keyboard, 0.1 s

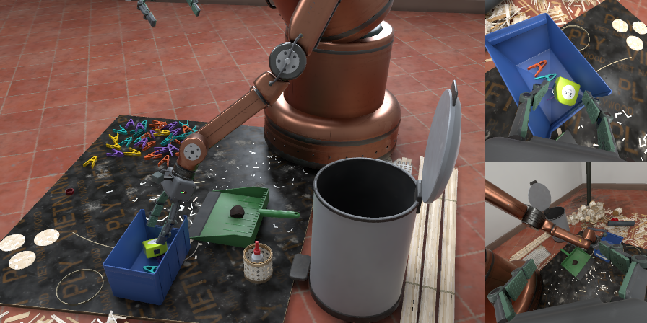R -216 454 1460, 48 54 -69, -82 -1 -58, 138. L -288 944 1070, -46 84 -29, -45 6 89, 82. Camera 1055, -2 56 83, 100 4 0

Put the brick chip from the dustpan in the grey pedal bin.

L> a3 r8 w2 z2
